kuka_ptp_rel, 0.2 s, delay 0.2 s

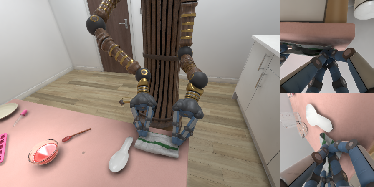R joints -1 64 -114 69 1 -48 -25, 785 236 834, 76 34 -56, -63 59 -50, 0, tips 0 -7 182, 16 1 173, 3 10 184, -11 0 184. L joints 18 2 2 95 29 -48 -72, 763 382 836, 83 -8 -56, -38 64 -66, 6, tips 0 15 179, 10 2 184, -2 -10 184, -7 3 183. Torso joints 450. Camera 1124 434 1309, -72 -41 -56, -46 89 -7

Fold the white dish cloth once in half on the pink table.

L: GRIP(0.0)
